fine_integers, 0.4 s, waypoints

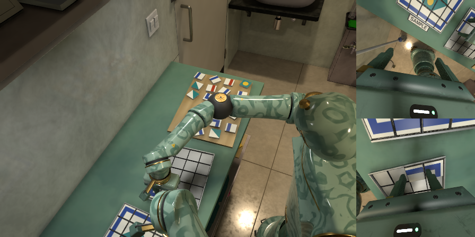R 587 25 882, 0 0 -100, 99 -15 0, 52. L 477 250 1087, 1 0 -100, 1 -100 0, 110. Base. Camera 391 454 1801, 17 -64 -75, -98 -18 -8
58725,2503,88224,-23855,-20407,59,5204,47682,25027,108689,31393,170,166,11000,0,0,0

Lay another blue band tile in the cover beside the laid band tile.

54070,-11274,91584,-27543,-15078,102,5204,47673,25023,108706,31393,171,171,11000,5,3,-2
